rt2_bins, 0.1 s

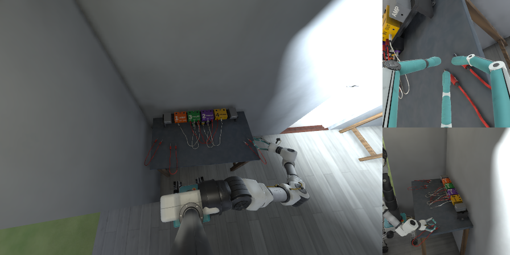R 402 -672 80, 71 39 -59, -52 -27 -81, 23, tips 0 -18 200, 16 9 199, -15 9 199. Base. Camera 36 -24 1188, 47 -6 -88, -15 -99 -1

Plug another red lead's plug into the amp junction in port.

0 127 126 120 128 127 129 222 128 128 128 128 128 128 128 128 128 128 128 128
